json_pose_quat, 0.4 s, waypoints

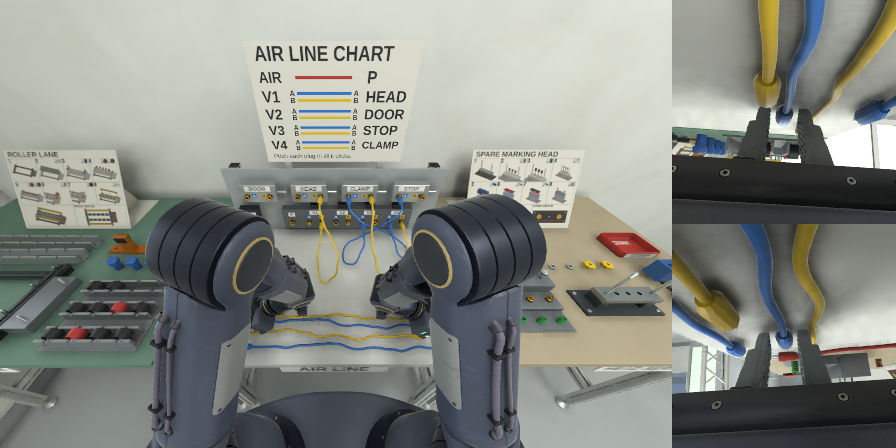R 321 -287 17, -2 -75 -67, 100 -2 0, 24. L 337 250 17, -1 74 -67, -100 0 0, 25. Base. Camera 56 -1 626, 74 -1 -67, -1 -100 0
{"right": {"position": [0.321, -0.287, 0.017], "rotation": [0.284, 0.652, 0.639, -0.294], "gripper": 0.024}, "left": {"position": [0.337, 0.250, 0.017], "rotation": [0.285, -0.647, 0.646, 0.289], "gripper": 0.025}, "base": [0.000, 0.000, 0.000]}

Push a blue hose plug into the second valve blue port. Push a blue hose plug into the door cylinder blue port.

{"right": {"rotation": [0.283, 0.653, 0.639, -0.293], "gripper": 0.000}, "left": {"position": [0.338, 0.250, 0.016], "rotation": [0.286, -0.646, 0.646, 0.289], "gripper": 0.000}}
